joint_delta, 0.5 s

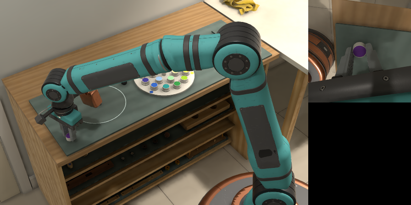R joints -58 14 101 0 65 116, 435 600 40, 0 0 -100, 85 53 0, 25. Camera -590 687 1123, 68 -26 -69, -38 -93 -2

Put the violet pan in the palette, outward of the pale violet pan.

R582451518500533418490
